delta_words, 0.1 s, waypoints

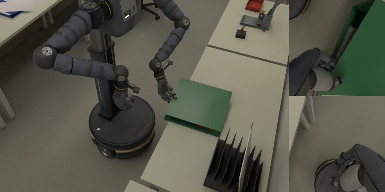R -68 1030 906, 44 79 43, -56 62 -55, 13, tips 15 33 124, 21 61 126, 4 61 126, -13 62 122, -27 63 109. L 175 1185 1089, 60 25 -76, 13 -97 -21, 6, tips 15 -41 125, 21 -62 125, 4 -63 125, -13 -66 122, -28 -54 109. Base. Camera 1990, 0 73 68, 100 0 0

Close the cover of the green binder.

R right 0 open 1t500500500i500500499m500500500r500500500l500500500 L left 1 down 1 near 2 tipaway 0 close 6t501494497i500507498m500502499r500499500l500496500 B500500500
